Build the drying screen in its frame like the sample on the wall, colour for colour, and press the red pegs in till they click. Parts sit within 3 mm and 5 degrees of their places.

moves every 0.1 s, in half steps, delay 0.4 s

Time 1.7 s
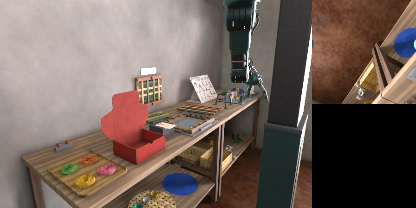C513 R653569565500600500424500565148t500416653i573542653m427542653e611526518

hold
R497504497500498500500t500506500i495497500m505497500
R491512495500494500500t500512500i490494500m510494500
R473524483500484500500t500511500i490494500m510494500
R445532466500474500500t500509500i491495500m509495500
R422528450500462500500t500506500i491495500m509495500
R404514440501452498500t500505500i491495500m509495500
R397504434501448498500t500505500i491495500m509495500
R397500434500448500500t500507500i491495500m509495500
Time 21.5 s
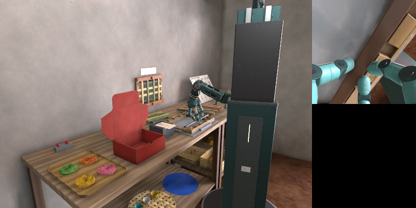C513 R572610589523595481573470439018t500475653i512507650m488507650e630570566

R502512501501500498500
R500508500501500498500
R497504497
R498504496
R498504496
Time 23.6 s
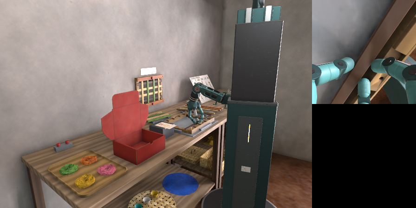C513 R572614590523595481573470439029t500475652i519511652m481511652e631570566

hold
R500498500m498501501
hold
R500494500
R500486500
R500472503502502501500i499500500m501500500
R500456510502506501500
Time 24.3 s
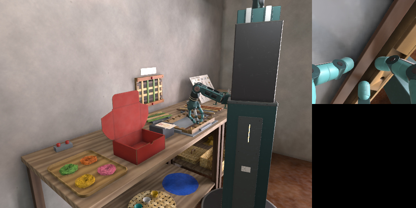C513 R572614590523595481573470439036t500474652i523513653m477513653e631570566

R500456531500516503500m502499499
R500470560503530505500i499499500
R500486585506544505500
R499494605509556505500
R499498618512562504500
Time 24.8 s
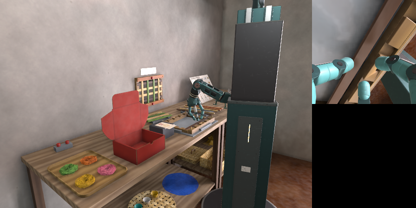C513 R572607592521596481571471436036t500474652i523513653m477513653e629570567

R500500621513564506500
R500500621515564504500
R498500620514564501500
R498500620514564499500
R498500620515566497500
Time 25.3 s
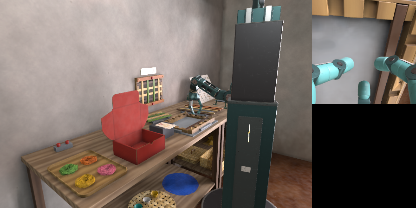C513 R571604621505598481530481406035t500474652i522513653m478513652e623567578

R498500617515564497500
R496500613514562496500
R497500598511554496500
R498498576509540495500
R499500546507524498500
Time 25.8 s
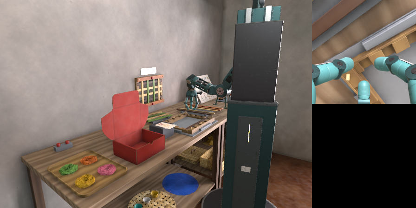C513 R570604653498600493471492405035t500474652i522513653m478513652e612557594

R499502520504512498500
R501506506
R500506500
R500506500
hold
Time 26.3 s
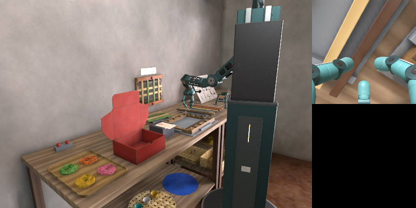C513 R570604671500600500442499419035t500474652i522513653m478513652e604543608

hold
hold
R501510498
R501522498
R501530498
R500532500
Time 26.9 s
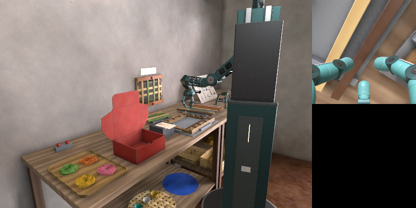C513 R570605671500600500441500419035t500474652i522513653m478513652e603542608

R500530500
R500526500
R500520500
R500512500
R500506500
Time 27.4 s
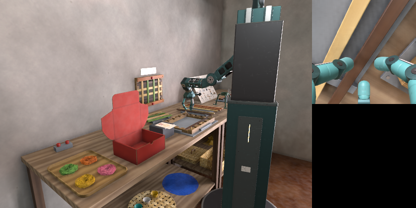C513 R570612671500600500442500419035t500474652i522513653m478513652e603541609

hold
hold
Rt500502500i497498499m502499500
Rt500507500i492495499m507496500
Ri495497499m505497500
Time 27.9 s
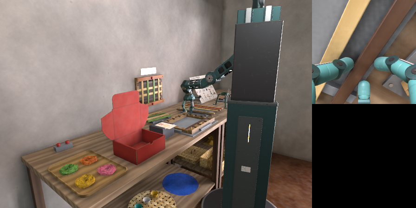C513 R570616671500600500442500419035t500474652i522513653m478513652e602539609

Rt500503499i495497498m504498498
Rt500505497i493496496m506496496
Rt500507496i491495495m508495495
Rt500508496m506496497
Rt500510496i494496498m505496498
R500498500t500511496m504497499
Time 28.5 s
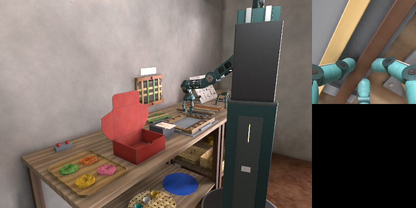C513 R570616671500600500442500419026t500477653i518510652m482510652e602539609

R500492500t500510497i496496499m504497499
R500486500i496496498m504496499
R500478500t500510496i496495497m503496498
R501474498i496495497m503496498
R501476498i496495498m503496498
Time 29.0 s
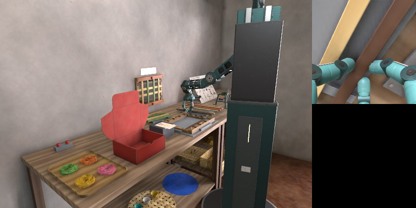C513 R570616671500600500442500419022t500477652i515508651m485509650e602540609

R500482500i497495498m502495498
Ri497495498m502495498
Ri497494498m502495499
Ri497494498m502495499
R500498500i497494498m502495499
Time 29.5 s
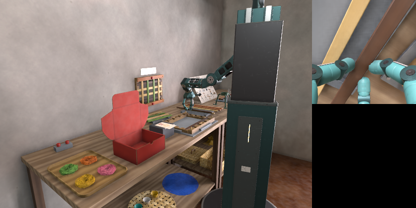C513 R570610671500600500442500419022t500477653i514508651m485509651e603542608

Ri497494498m502494498
R500498497i498494498m501494498
R498492493500496500500i498493497m501494498
R493482484501490498500i498493498m501494499
R480474458504474498500i498493498m500494499
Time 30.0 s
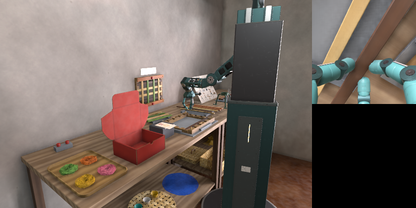C513 R570609671500600500442500419022t500477653i515508651m485509651e603542608

R466470434508458496500t500511495i499493498m500494499
R457478411509444495500i499493498m500494498
R451490398509436495500i499493498m500494498
R449500394510432498500i499493498m500494498
R449502394510430500500i498493498m500494499
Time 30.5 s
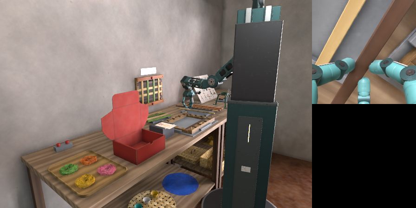C513 R567605665500600502453502412022t500477652i515509651m485509651e605550599

R449500394510432500500i498493498m500494499
R449500394510432500500i498493498m500494499
R449500394510432503500i499493498m501494499
R450502397509432505500i499493498m500494499
R455502407508438506500i498493498m500494499
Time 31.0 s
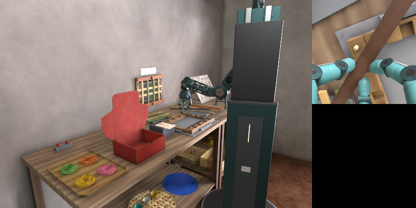C513 R554603638499599513512513402022t500477652i515509651m484509650e613563578

R462506420505448507500i498493498m500494499
R475520446503464505500i499493498m500494499
R484532472500480503500i499493498m500494499
R493532489500492500500i499493498m500494499
R500524497i498493498m500494499
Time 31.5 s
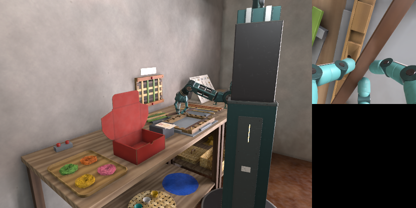C513 R541603611486597518565523427022t500477652i515509651m484509651e621568567

R500514500499500502500i498493498m500494499
Ri498493498m500494499
Ri499493498m500494499
Ri499493498m500494499
Ri498493498m500494499
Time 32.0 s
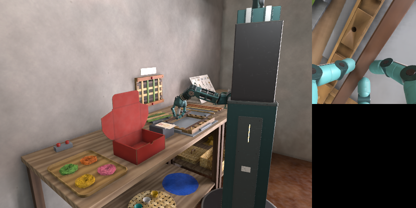C513 R538610605483597517574524437022t500477652i515509651m484509651e623569566

R502500501501500498500i498493498m500494499
R503504503504500498500i498493498m500494499
R503506503504500498500i499493498m500494499
R503510500503502497500i499493498m500494499
R500512500503502497500i499493498m500494499
R500512500i498493498m500494499
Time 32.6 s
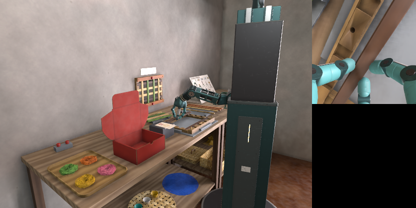C513 R538610605483597517574524437022t500477652i515509651m484509651e624569566

R500510500i498493498m500494499
R501508498501500498500i499493498m500494499
R500504497i499493498m500494499
R497502497i499493498m500494499
R497502497499500502500i498493498m500494499
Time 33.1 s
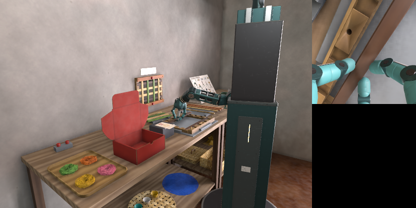C513 R538613605485597520574525437022t500477652i515509651m484509651e623569566

R498504499497500503500i498493498m500494499
R500506500497500503500i499493498m500494499
R502506501497500503500i499493498m500494499
R502504501i499493498m500494499
Ri498493498m500494499
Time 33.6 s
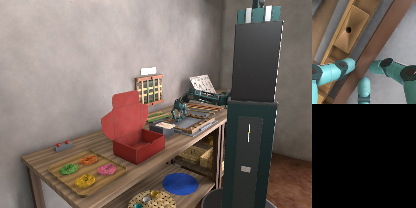C513 R537615605484597519574525437022t500477652i515509651m484509651e623569566

Ri499493498m500494499
Ri499493498m500494499
Ri499493498m501494499
Rt500506498i499496499m500497500
Rt500501500i500499500m500499500
Rt500499500i501500500m499500500
Rt500499500i502501500m498501500
Rt500499499
